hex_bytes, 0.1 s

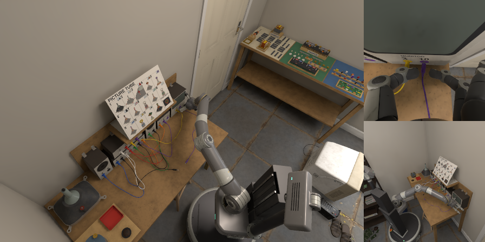R 106 1397 1170, -51 78 36, 63 6 77, 21, tips 0 -24 158, 30 126 156, 0 20 161, -30 125 156. Camera 1460, 6 81 59, 100 -7 0

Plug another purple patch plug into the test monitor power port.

8028047A57E18287E2DC58008008008008008008008008008007F1810
